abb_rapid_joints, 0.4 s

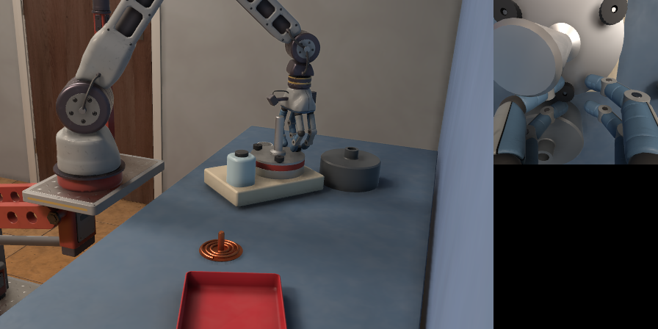R joints -28 26 106 0 49 -112, 776 248 107, 0 0 -100, -77 64 0, 24, tips 19 -21 147, 18 19 146, -18 18 146, -18 -18 146. Torso joints 311. Camera 1111 -1125 551, -30 89 -34, 94 34 4
MoveAbsJ [-28.0,25.6,105.9,0.1,48.8,-112.3], vmax, fine, tool0;
g_MoveTo 24.0;
Set_thumb [18.8,-20.8,146.9];
Set_index [18.4,19.2,146.2];
Set_middle [-18.4,18.3,146.1];
Set_ring [-18.4,-18.4,146.0];
Set_torso [311.2];

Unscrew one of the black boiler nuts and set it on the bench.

MoveAbsJ [-27.9,29.6,98.9,0.3,51.8,-112.5], vmax, fine, tool0;
g_MoveTo 24.3;
Set_thumb [18.5,-19.9,146.9];
Set_index [18.4,19.8,146.0];
Set_middle [-18.4,18.6,146.6];
Set_ring [-18.4,-18.8,146.3];
